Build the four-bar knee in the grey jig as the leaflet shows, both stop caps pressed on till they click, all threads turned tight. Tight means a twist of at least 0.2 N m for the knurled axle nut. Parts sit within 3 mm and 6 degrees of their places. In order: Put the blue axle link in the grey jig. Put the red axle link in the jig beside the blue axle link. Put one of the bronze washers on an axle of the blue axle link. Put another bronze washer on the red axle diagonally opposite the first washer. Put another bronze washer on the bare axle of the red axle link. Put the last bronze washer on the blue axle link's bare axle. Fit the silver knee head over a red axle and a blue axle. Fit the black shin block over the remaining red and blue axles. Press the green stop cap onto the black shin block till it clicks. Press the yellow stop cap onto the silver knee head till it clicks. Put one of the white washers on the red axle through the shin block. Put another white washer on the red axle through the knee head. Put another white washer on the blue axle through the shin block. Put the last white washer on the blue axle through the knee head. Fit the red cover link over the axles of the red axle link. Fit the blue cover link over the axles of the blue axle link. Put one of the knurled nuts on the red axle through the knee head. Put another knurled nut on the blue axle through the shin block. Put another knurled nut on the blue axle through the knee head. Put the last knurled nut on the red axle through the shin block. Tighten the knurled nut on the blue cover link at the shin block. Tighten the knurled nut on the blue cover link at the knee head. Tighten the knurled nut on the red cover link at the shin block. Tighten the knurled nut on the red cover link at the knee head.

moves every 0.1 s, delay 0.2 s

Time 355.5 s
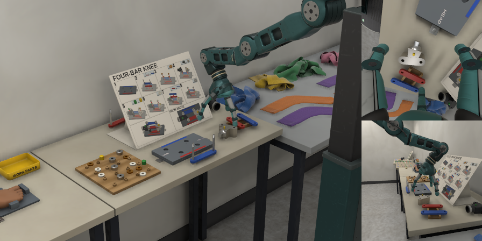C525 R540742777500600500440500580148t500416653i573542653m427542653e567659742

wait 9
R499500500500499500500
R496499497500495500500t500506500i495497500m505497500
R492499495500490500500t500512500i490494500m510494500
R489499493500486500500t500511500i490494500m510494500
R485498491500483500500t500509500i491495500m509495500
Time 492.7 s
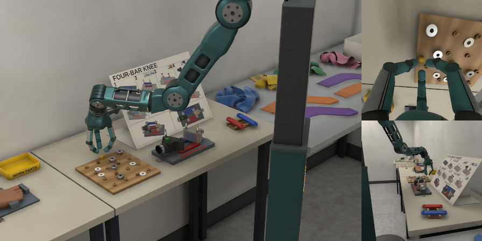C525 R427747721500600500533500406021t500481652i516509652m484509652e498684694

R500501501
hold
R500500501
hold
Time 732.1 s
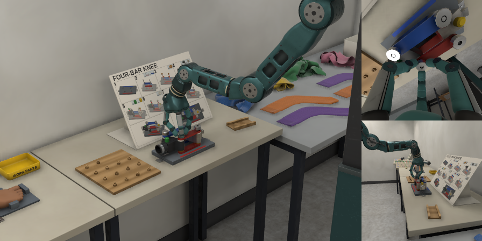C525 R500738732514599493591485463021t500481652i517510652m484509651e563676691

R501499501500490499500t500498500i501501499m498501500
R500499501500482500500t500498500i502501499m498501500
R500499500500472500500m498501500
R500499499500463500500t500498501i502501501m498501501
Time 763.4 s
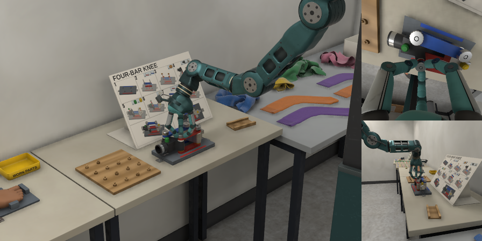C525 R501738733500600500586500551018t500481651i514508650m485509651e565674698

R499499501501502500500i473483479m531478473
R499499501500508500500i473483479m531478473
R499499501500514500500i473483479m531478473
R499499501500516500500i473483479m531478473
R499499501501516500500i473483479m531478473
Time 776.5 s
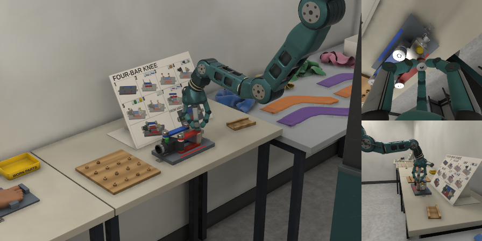C525 R516738747510599493584488447020t500481651i516509651m485509652e572679695

R500499500500497500500t500498500i501501500m499501500
R500499500500491500500t500498500i502501500m498501500
R500498500500483500500
R500499500500472500500
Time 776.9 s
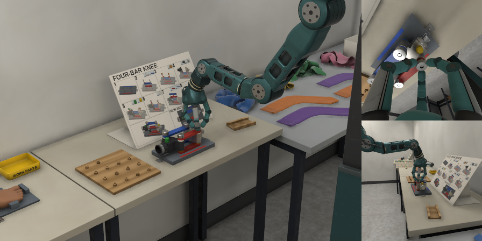C525 R516737747510599493585488449024t500479652i518510652m483510652e572679695

R500500499500462500500t500499500i502501500m497502500
R500500499500455500500t500498500
R500499500500451500500
R500499500500449500500t500498501i501501501
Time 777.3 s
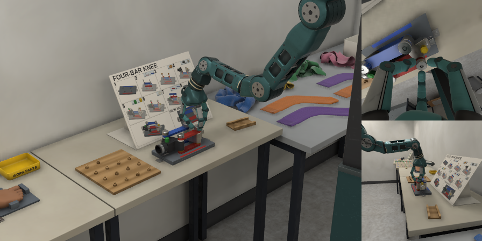C525 R516737747512599498598488485028t500477652i520511652m481511652e571678697

R500500500500449501500
R500500500500449501500
R500500500500449500500m499500500
R500500500500449500500
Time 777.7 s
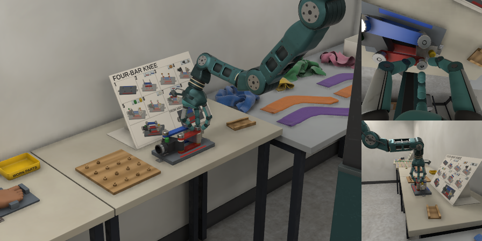C525 R517737747510599507583488554033t500475652i522512653m479512652e568674703

R500500500500449500500
R501499500500449500500
R501499500500449500500
R500500500500449500500
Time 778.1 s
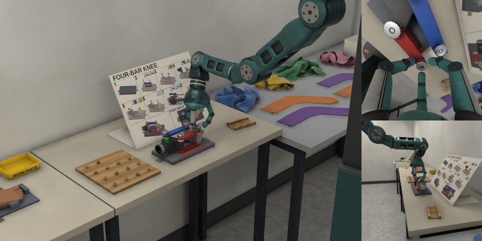C525 R517737747502599512524488596034t500474653i522513653m478513652e563666708

R500500500500449499500
R500499500500449499500
R500499500500449500500
R500500500500449500500
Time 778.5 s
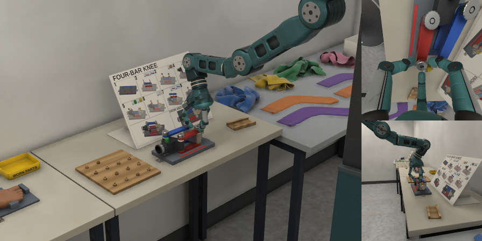C525 R517737747494599511451487586034t500474653i522513653m478513652e556660711

R500500500500449500500
R500500500500449500500
R500500500500449500500
R500500500500449500500
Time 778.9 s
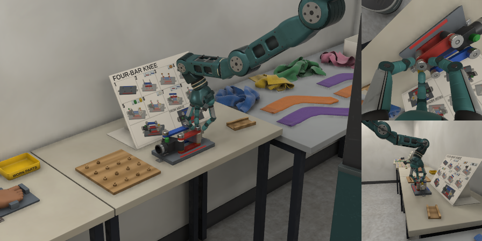C525 R517737748488599504406487530034t500474653i522513653m478513652e554661708

R500500500501449500500
R500500500501449500500
R500500500500449500500
R500500500500449500500
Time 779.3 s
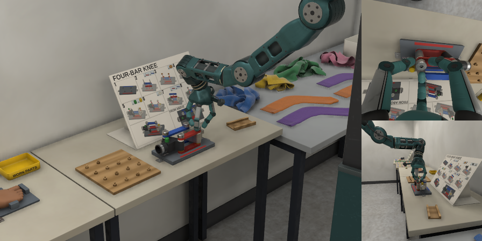C525 R517737747488599495410487458034t500474653i522513653m478513652e557668701

R499501500500449500500
R499501500500449500500
R500500500501450500500
R500500500501453501500
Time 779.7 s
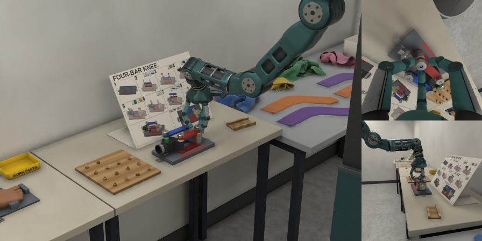C525 R516737747495599488463487408034t500474653i522513653m478513652e563674696

R500500500500458501500
R500501500500466500500
R500501500500474500500
R500501500500486500500
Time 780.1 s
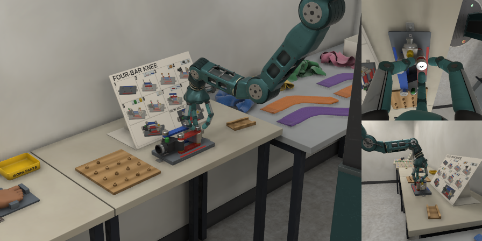C525 R516737747503599488530488406034t500474653i522513653m478513652e569678693

R501501500500495500500
hold
hold
R500500500500501500500t500503500i497498500m502499501
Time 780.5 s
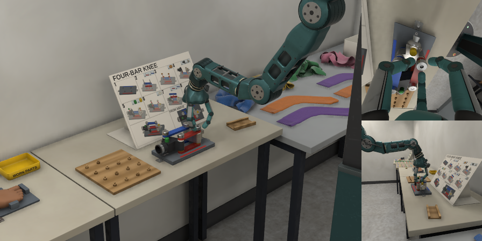C525 R516737747506599490552488416034t500474653i522513653m478513652e570679693

Rt500505500i495497500m504498501
R500500500500501500500t500505500m504498500
R500500500500502500500t500502499i497498499
Rt500506497i492496496m508495496
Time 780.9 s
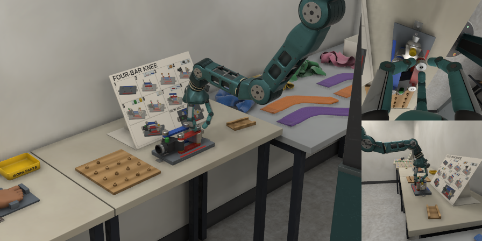C525 R517737747506599490552488415029t500477653i519511653m480512653e570679693

R500500500500502500500t500508497i490494495m510494495
R500499500500508500500t500505498i493496497m506496497
R500499500500516500500t500506498i492495496m507496497
R500499500500525500500t500508497i490494495m509495495
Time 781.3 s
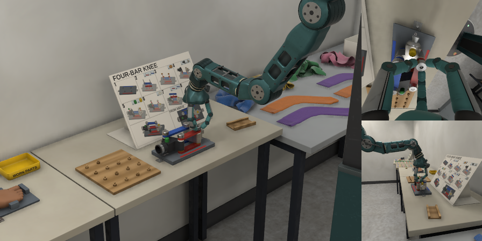C525 R517738747506599489550488414021t500480652i516509652m483510652e570679693

R501499500500533500500i489494495m510494495
R501499500500538500500
R501499500500541500500i490494495
R501499500500542500500i491494495
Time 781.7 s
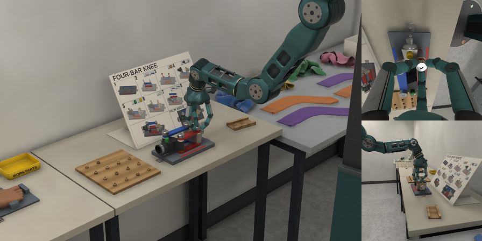C525 R517738747502599488518488402021t500481652i516509652m484509652e568678693

R501499500500542500500
R501499500500543499500t500507497i491495496m509495496
R500499500499543499500
R500499499499542500500i492495496
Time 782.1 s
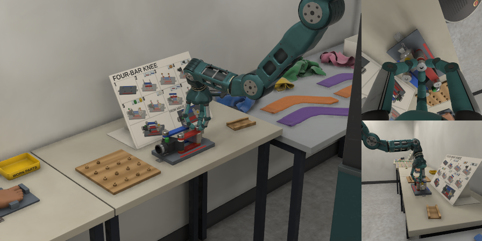C525 R517738747494599489459488410021t500481652i516509652m484510652e564675696

R501499499500542500500m508495496
R501499499500543500500
R500499499500543500500t500506498i492495496
R500499499500542500500
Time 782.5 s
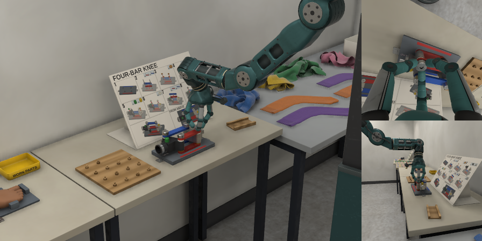C525 R517738747489599494414487451021t500481652i516509652m483510652e558669700

R500499499500542500500m507495496
R500499499499542500500i493495496
R500499500499543500500t500505498m507496497
R500499500500543500500i494496497
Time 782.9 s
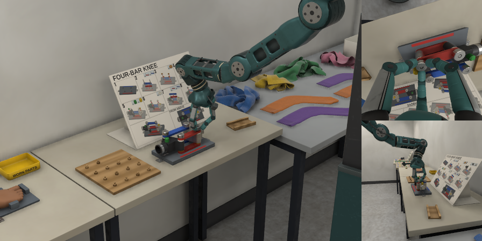C525 R517738747488599502401488511021t500481652i516509652m483510652e554662706

R500499499500543500500
R500499499500542500500m506496497
R500499500500542500500
R500499500500542500500
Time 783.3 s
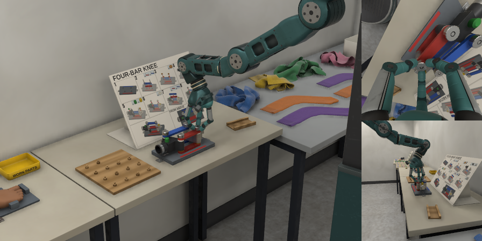C525 R517738747491599508427488567021t500481652i516509652m483510652e554658710

R500499500500543501500i494496497
R500499500500543501500
R500499500500543500500
R500499500500542500500
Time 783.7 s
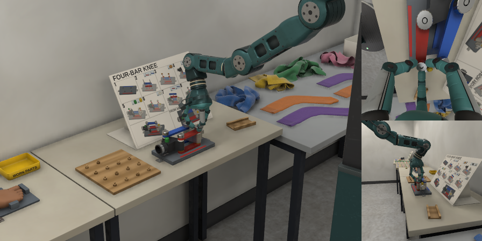C525 R516738747497599512479488597021t500481652i516509652m483510652e558661711

R500499500500542500500
R500499500500542500500
R500499500500543500500
R500499500500543500500
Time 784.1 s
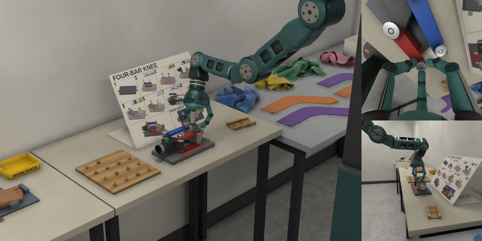C525 R516738747505599511540488591021t500481652i516509652m483510652e564668708

R500499500500543500500
R500499500501542500500
R500499500501542500500
R500499500500543500500
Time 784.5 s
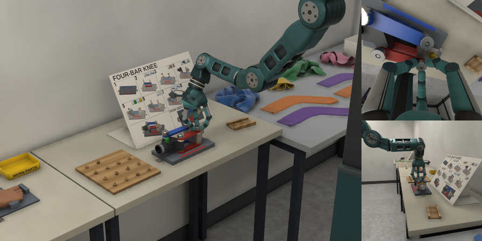C525 R516738747511599505586488550021t500481652i516509652m483510652e568673703

R500499500500542500500
R500499500500539500500
R500499500500536500500
R500499500500529500500
